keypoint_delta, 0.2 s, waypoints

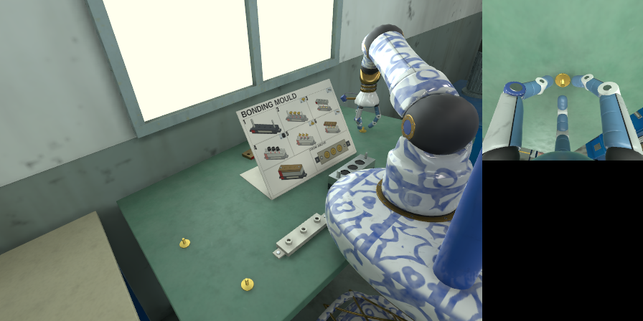R 473 521 1047, 0 100 -1, 80 1 60, 35, tips 0 -26 147, 22 13 147, -22 13 147. Base. Camera 1375, -6 52 85, 99 12 0

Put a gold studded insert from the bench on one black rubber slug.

R500509500500501500500500500i500500500m500500500 B500500500
